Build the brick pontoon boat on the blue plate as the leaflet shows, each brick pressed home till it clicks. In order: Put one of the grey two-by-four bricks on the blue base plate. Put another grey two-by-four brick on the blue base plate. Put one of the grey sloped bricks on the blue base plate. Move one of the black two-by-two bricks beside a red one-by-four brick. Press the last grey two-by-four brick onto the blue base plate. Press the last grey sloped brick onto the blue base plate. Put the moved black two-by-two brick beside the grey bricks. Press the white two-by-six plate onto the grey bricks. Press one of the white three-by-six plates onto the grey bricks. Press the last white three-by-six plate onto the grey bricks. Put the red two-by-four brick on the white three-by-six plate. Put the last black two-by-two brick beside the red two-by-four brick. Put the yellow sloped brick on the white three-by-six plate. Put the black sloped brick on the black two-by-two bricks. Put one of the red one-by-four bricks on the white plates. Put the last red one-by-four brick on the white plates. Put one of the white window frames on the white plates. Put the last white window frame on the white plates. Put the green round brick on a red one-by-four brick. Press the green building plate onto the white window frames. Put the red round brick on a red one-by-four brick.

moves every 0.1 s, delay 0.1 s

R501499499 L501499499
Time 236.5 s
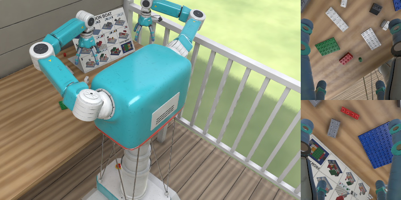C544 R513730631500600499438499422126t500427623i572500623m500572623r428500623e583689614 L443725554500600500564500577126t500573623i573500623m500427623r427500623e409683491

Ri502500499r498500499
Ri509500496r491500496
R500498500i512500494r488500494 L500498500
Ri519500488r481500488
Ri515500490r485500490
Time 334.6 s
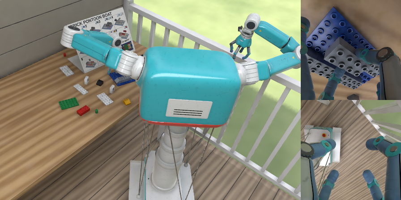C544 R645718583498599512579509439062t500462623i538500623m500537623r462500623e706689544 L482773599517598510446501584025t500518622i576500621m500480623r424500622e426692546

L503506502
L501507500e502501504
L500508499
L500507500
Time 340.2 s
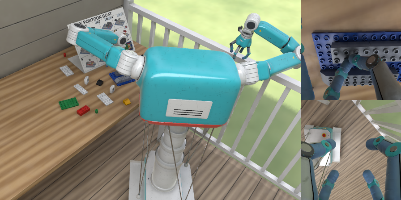C544 R645718583498599512579509439062t500462623i538500623m500537623r462500623e706689544 L482774600505600499523500597000t500505622i585500617m500495623r414500617e431692554

L500500500
L500503500i501500500
L500506499
L500506499m500503498
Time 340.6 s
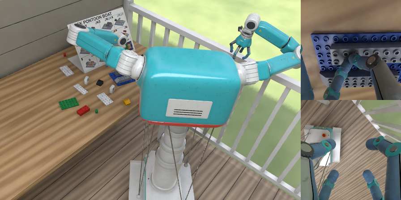C544 R645718583498599512579509439062t500462623i538500623m500537623r462500623e706689544 L483776600505600499523500597000t500505622i586500616m500495623r412500616e432693554

L500507499t500493496m500509494
L500509499t500484489m500523482
L500511498t500476481i496500502m500533468r499500499
L500512498i494500503m500534468r501500501
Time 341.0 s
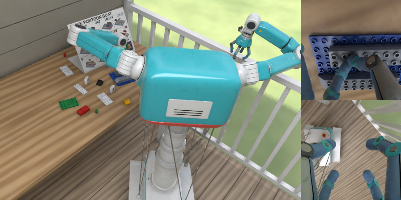C544 R645718582498599512579509439062t500462623i538500623m500537623r462500623e706689544 L483776601505600500523499597000t500502620i586500616m500495621r412500615e432694555

Li494500503r502500501
L499506496t500481485i498500501m500532471r499500499
L499500496t500491494i505500497m500520486r495500496
L499493496t500504501i512500493m500503498r492500494
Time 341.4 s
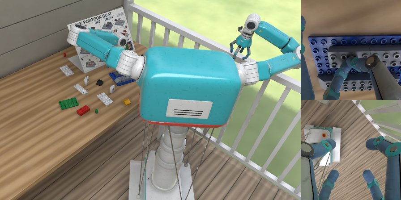C544 R645718583498599512579509439062t500462623i538500623m500537623r462500623e706689544 L483777601505600499523499597000t500501620i581500619m500495622r414500616e432694555

L499488497t500509503i511500493m500496501r492500493
L500488499i509500493r494500495
Li505500496m500496501
Li503500497
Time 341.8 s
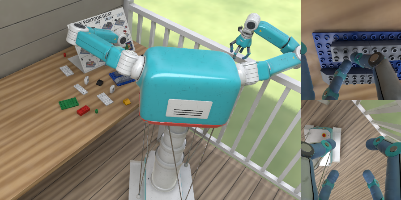C544 R645718583498599512579509439062t500462623i538500623m500537623r462500623e706689544 L483773600505600499523500597004t500509623i592500612m500492622r405500610e431692554

hold
Li503500497
L501493499t500508500m500491500
L503483499t500517500i503500497m500483500
L513477498501504501500t500518500i503500497m500481500
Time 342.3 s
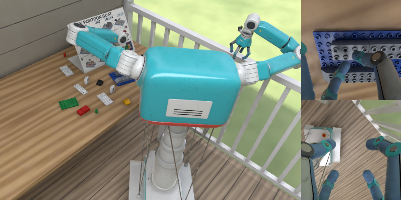C544 R645718583498599512579509439062t500462623i538500623m500537623r462500623e706689544 L483772600505600499523500597014t500514623i592500612m500487623r404500609e431692554

L529478496501511503500e512491515
L542485494501517505500m500493500e520495525
L549492493502520505500e527500532
L552497492503521505500
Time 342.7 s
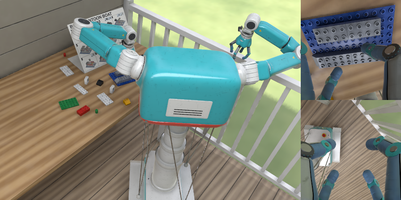C544 R645718583499599512579509439062t500462623i538500623m500537623r462500623e706689544 L496764598500600500541500591045t500529623i592500612m500471623r404500609e436688559

L553498492503521505500
L552499492503521504500
L552500492503521504500
L550504492504521504500
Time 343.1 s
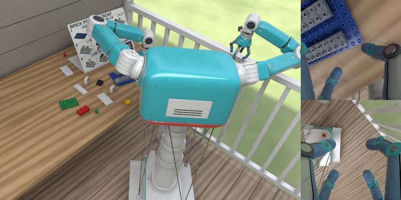C544 R645718583499599512579509439062t500462623i538500623m500537623r462500623e706689544 L519764595494600506568500574045t500529623i592500612m500471623r404500609e451690574

L546509492505521503500
L534515494505520503500e536507515
L517519496504518502500e522507508
L506515498503514501500e506509502
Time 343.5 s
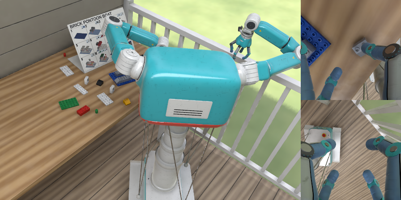C544 R645718583498599512579509439062t500462623i538500623m500537623r462500623e706689544 L536769592491599515587500549045t500529623i592500612m500471623r404500609e470694583

L501507499e501506500
hold
L500499499
hold
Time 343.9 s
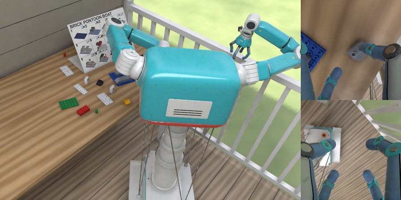C544 R645718583498599512579509439062t500462623i538500623m500537623r462500623e706689544 L536773592492598517591500542045t500529623i592500612m500471623r404500609e472696584

hold
L504503498
L508509498500501501500
L507514498
L504515499t500496500i505500496m500504500
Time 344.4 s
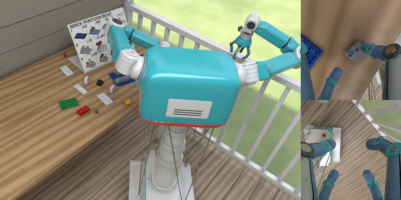C544 R645718583498599512579509439062t500462623i538500623m500537623r462500623e706689544 L538775592492598517591500541045t500529623i592500612m500471623r404500609e474697584

L501512499t500495500
L500509499t500495500m500504500
Lt500495500m500504500
Lt500495500m500504500
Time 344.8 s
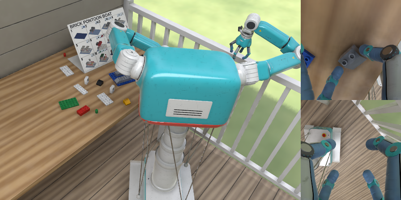C544 R645718583498599512579509439062t500462623i538500623m500537623r462500623e706689544 L539780592492598517591500541037t500525623i595500610m500474623r404500609e475701584

L500499499t500495500m500504500
Lt500495500m500504500
Lt500499500m500501500
Lt500497498m500505498r501500501
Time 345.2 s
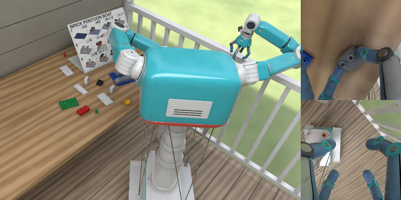C544 R645718583498599512579509439062t500462623i538500623m500537623r462500623e706689544 L539781591492598517591500541029t500520624i596500609m500477623r404500609e475702584

Lt500493496i497500502m500511495r503500503
Lt500491496i494500505m500514494r505500504
L500497500t500489495i494500505m500517492r506500505
L500487500t500481489i496500503m500528484r505500504
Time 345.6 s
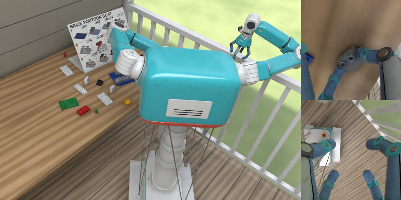C544 R645718583498599512579509439062t500462623i538500623m500537623r462500623e706689544 L539781591492598517591500541027t500519623i591500613m500479622r407500612e475702584

L497476499500502500500t500474483i498500502m500535474r505500504
L484469500500512500500i498500502m500535474r505500504
L469469500500522500500i498500501m500535474
L456478500500527500500m500535475
